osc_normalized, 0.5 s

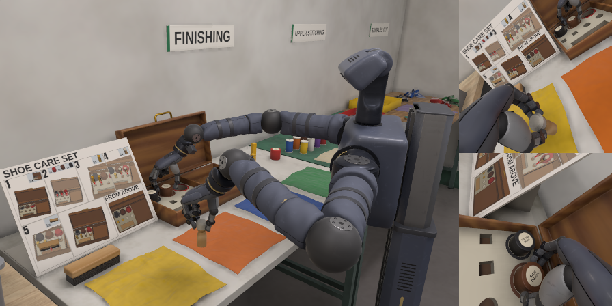R 722 -61 58, 0 0 -100, 87 50 0, 51, tips 15 12 125, 24 78 125, 6 78 125, -10 43 56, -22 41 51. L 430 320 155, 0 -1 -100, -97 26 0, 20, tips 15 -27 124, 24 -63 126, 5 -63 125, -10 -43 56, -22 -42 51. Base. Camera 85 1201 680, 28 -90 -33, -95 -31 3

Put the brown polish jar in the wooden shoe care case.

[-0.005, 0.001, 0.059, 0.000, 0.000, 0.000, -0.08, 0.000, 0.000, 0.000, 0.000, 0.000, 0.000, -0.005, 0.009, -0.002, 0.000, 0.000, 0.000, 0.000, 0.000, 0.000, 0.000, 0.000, 0.000, 0.000, 0.000, 0.000, 0.88, -0.007, -0.003, -0.003, 0.000, 0.000, 0.000, 0.006, -0.003, 0.004, 0.000, 0.000, 0.000, 0.000, 0.000, 0.000, 0.000, 0.000, 0.000]
